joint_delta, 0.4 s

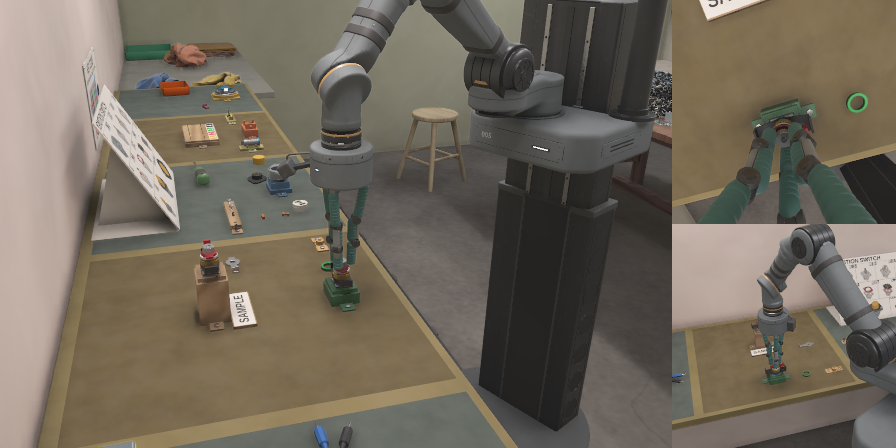R joints -12 12 42 101 -11 43 167, 600 28 78, 0 0 -100, 2 -100 0, 18. Torso joints 818. Base. Camera 1226 772 562, -58 -71 -40, -77 64 0

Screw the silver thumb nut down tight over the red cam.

R500499501499501499501515 B500500500
